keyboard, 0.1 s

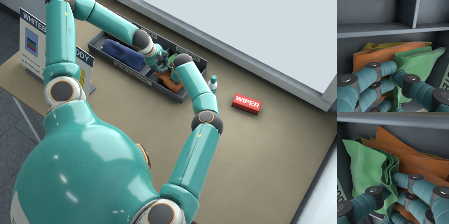R 75 1201 931, -2 88 48, -49 41 -77, 0, tips 0 -8 145, 12 7 145, -12 5 148. L 15 1198 970, 39 90 22, 51 -41 76, 0, tips 0 8 145, 12 -4 146, -12 -4 146. Base. Camera 1264, 2 85 53, 100 -3 0

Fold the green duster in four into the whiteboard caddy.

L> f1
